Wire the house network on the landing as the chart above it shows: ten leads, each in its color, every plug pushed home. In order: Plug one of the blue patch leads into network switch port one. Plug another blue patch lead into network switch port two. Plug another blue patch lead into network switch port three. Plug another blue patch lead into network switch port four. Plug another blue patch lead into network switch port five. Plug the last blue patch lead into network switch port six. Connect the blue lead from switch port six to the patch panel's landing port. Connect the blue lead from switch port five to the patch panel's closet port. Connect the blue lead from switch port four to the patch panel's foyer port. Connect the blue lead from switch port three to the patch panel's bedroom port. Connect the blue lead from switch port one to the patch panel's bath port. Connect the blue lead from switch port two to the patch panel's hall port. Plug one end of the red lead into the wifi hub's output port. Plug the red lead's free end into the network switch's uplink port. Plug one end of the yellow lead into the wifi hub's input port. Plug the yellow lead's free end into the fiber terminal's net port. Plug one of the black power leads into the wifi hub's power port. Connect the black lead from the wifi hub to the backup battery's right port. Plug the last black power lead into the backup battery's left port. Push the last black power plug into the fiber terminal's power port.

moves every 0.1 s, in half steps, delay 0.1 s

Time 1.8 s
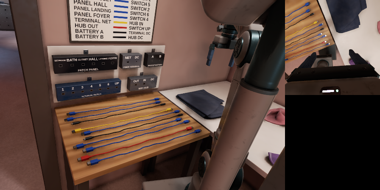C527 R597555455501600500598499521110e579520372

hold
B496500494
B486500479
B475501461
R504498495 B470501451
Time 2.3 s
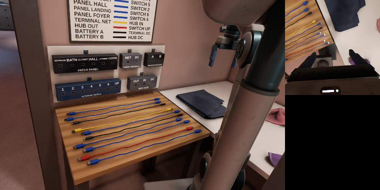C527 R602555451501600500598499518110e580520370

B473501456
B483501473
B494500493
B500500509
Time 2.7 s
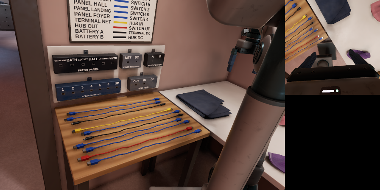C527 R616555437500600500600500507110e586520359

R497500503 B501500518
B500500525
B500500531
B500500538
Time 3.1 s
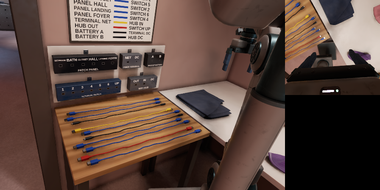C527 R609555440501600500599499512110e584520359

B500500544
R498500499 B500500551
B500500557
B500500563
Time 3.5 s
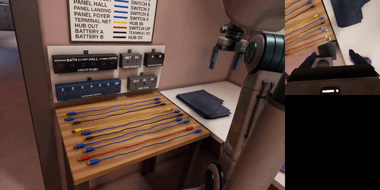C527 R594555442501600500597499525110e580520359

B500500568
B500500573
B500500577
B500500580
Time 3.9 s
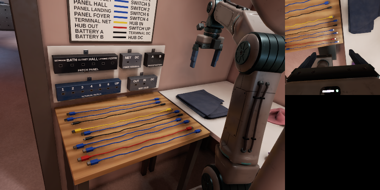C527 R571555443501600500590499544110e574520358

R498500499 B500500583
B500500586
B500500588
R500500500 B500500588
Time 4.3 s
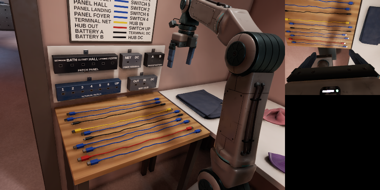C527 R543555436500600500576499565110e567520356

B500500588
B500500587
B500500586
B500500583
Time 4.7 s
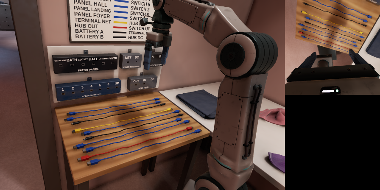C527 R517555423500600501558499582110e560520351

B500500581
B500500577
B500500573
B500500568
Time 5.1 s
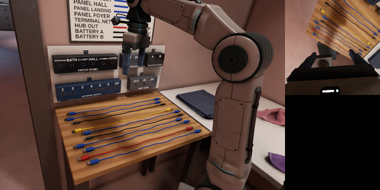C527 R496555406500600501537499593110e555520345

B500500563
R501500503 B500500557
B500500550
B500500543
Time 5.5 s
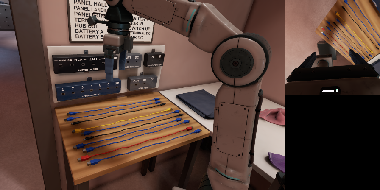C527 R484555390500600501520499598110e552520340

B500500537
B500500530
B500500522
B500500514
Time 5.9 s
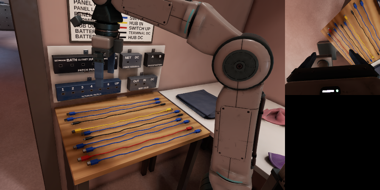C527 R478555379500600501510499600110e551520337

R501500503
hold
hold
hold
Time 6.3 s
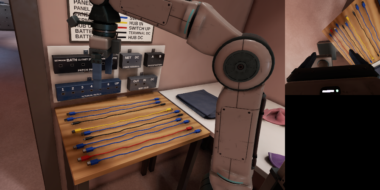C527 R477555378500600501508499600110e551520336

B500500500
R500492500e500492500
R500476500e500476500
R500460500e500462500
R500452500e500456500
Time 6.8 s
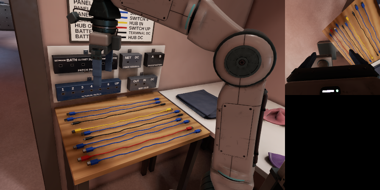C527 R477552378500600501508499600110e551518336

R500454500e500456500
R500462500e500456500
R500476500e503468499
hold
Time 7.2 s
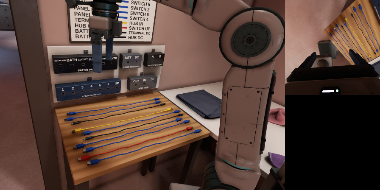C527 R477543378500600501508499600110e551509336

hold
hold
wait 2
R497502501
R487510506499498502500
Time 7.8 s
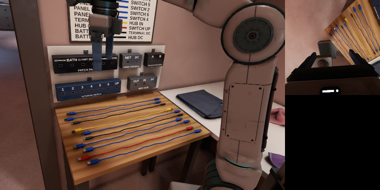C527 R477542378500600501508499600110e551507336

R470528515498492506500
R447550526497488509500
R428572539495486515500e461514533
R413590551494484519500e456518549
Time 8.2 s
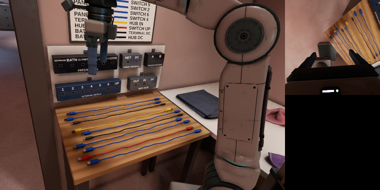C527 R471548380496600499503501600110e547508338

R407606564492482525500e452524560
R404620571492482531500e453528571
R407630581492486535500e459536583
R417630590494492538500e469542593
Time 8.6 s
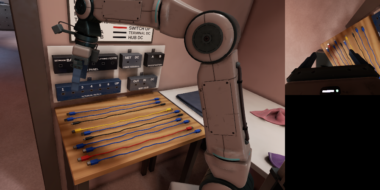C527 R452570393481598492490506599110e537513350

R429628598495496540500e481546599
R445618602496502543500e495550602
R461608603499510542500e508552600
R476594602502516537500e519552593
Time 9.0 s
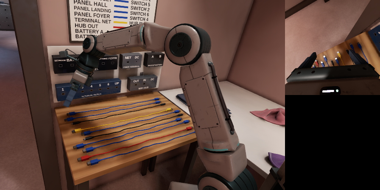C527 R436596412456589486484507598110e531523371

R489580595506518534500e527550583
R498564586506518527500e531544572
R505550571506516521500e530538556
R509534554505514516500
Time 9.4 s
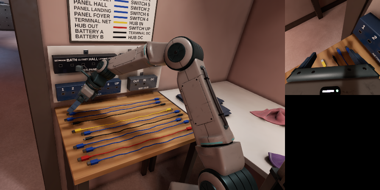C527 R433614432435576494494503600110e536533388

R507522534503510509500
R505508516
R501502504501502503500
R500500500
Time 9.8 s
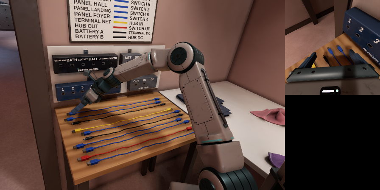C527 R434619440430571500501500600110e539538394

R500500500500500500500
R498500499500500500474
R494506506500500500500
R484518516500500500460
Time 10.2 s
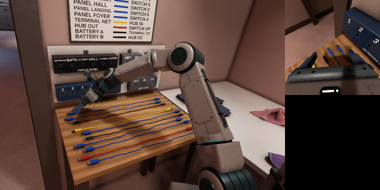C527 R434619441429570501501500600092e539538395

R472532526501500498460
R463544536501500498484
R464546537
R470544532
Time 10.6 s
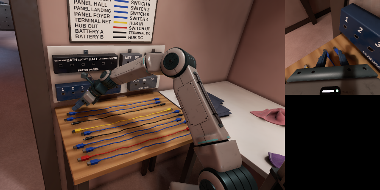C527 R429625446430571501501500600038e533545398

R478528520
R487518513
R496508505
R499504502
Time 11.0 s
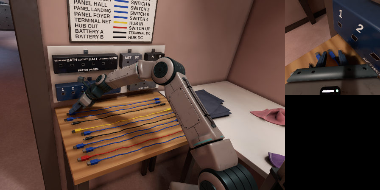C527 R424632451430571501501500600038e528553402

R500500500
hold
hold
R498504499
R496512501
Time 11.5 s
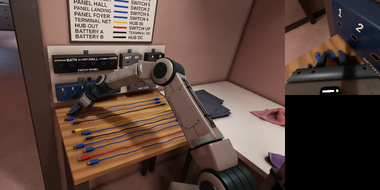C527 R424632451430571501501500600038e528553402

R494518500499500502500
R496516501
R500512500
R500510500
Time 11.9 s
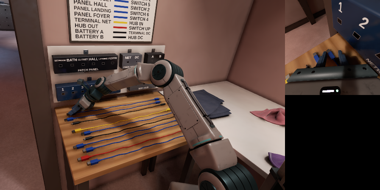C527 R423635451429571501501500600038e528556403

R500508500
R498506499500500500462
hold
hold
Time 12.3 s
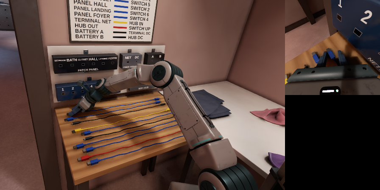C527 R423637451429570501502500600020e528557403

R501502498
hold
R505490497500502500500
R511468493500506500500
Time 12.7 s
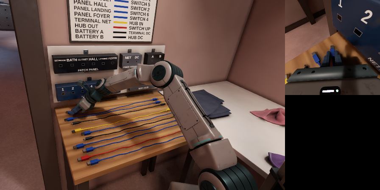C527 R423637451429570501502500600014e528557403

R516440489500514500500
R518422483499526497500
R512426477499540497500
R501442471501550498500
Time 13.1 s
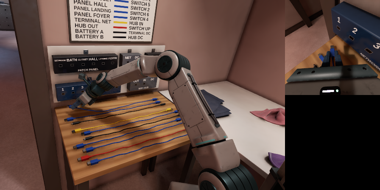C527 R426624448430571511516501599014e530546397

R493460470501554498500
R490470473501554498500
R489474475502552501500e426468382
R489476477502548501500e424484381
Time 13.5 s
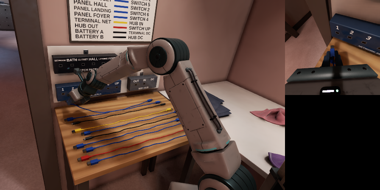C527 R425616442439571536551501586014e521532376

R490476480501546498500e422500381
R486480487501544498500e419520388
R480490502503542499500e417542409
R472502520503536499500e421558442
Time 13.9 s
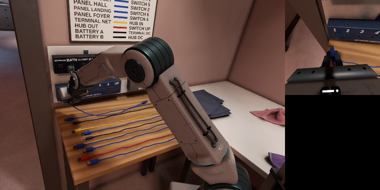C527 R423612439454571553576501565014e506531352

R466514537503526499500
R472518539502516501500
R482516530500508500500
R491506514
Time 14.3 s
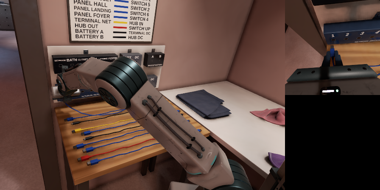C527 R417614445464571561586500551014e493543346

R498502506
hold
hold
hold
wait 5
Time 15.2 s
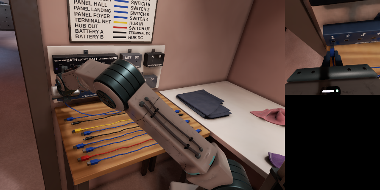C527 R416615447464571561586500551014e491545348

hold
R499500502
R501498504
R501494509499500502500
R501492511
R501494511
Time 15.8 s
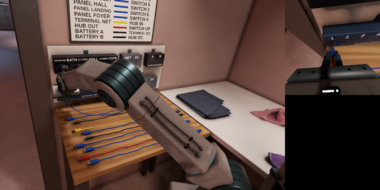C527 R416614448464571561586501551014e492545348

R498496512
R496498511
R496500511
R495500509
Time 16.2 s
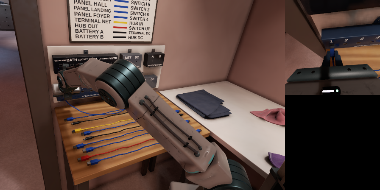C527 R416614450464571561586501551014e492546350

R494500511
R494502511
R494502513
R493502515
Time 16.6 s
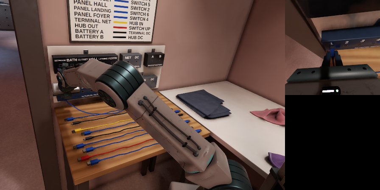C527 R415613452464571561586501551014e491547352

R491502514
R490502518
R487502519
R487502519
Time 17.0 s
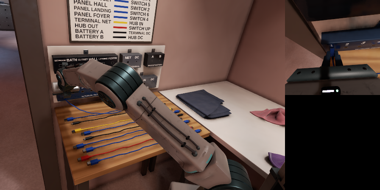C527 R414613453464571560586501551014e491549354

R487502521501500503500
R485502525
R497504503502500501500
hold
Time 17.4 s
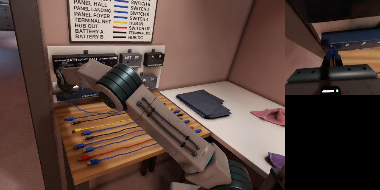C527 R414613453465573559586501550014e490550355

hold
R498504506501500503500
hold
R496502505
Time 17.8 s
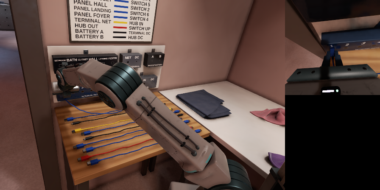C527 R414613453464572560586501550014e491549354

R497502503502500501500
R499502502
hold
hold
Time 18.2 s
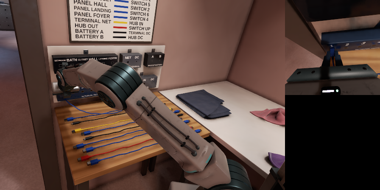C527 R414613453464571560586501550014e491549354

R499502502500500500510
hold
R501500498
R506486487
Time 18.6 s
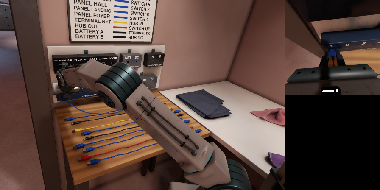C527 R414614454464571560586501551024e491549354

R515472475
R527464456500492500500
R541468440499482497500
R553486431495468496500
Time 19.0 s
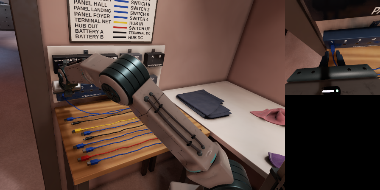C527 R418608447462571559584501554024e494542350

R557508426494454494500
R560520429492446493500
R557522431494444494500e613448566
R548522445496442494500e598470567
